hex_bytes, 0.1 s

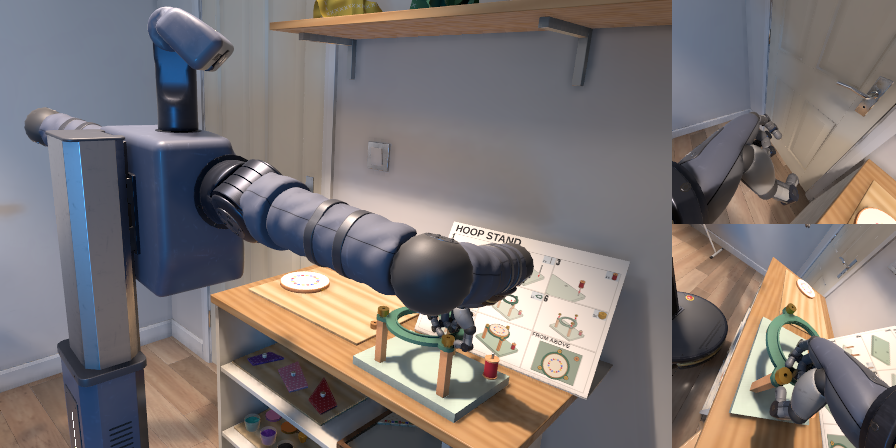R 236 471 879, 0 100 0, -49 0 87, 19, tips 17 23 106, 17 70 108, 7 44 74, -10 40 66, -21 39 60. L -356 388 1522, 64 71 31, 44 0 -90, 39, tips 15 -10 115, 15 -84 116, 6 -43 74, -10 -40 66, -21 -39 60. Base. Camera 600, 1 26 96, 100 -4 0

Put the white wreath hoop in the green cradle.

8098027FF800800800D558018268007FA7CE7F9800800800800800800800800800800800800800800800983800800800800800800800800800800800800800800800800800800
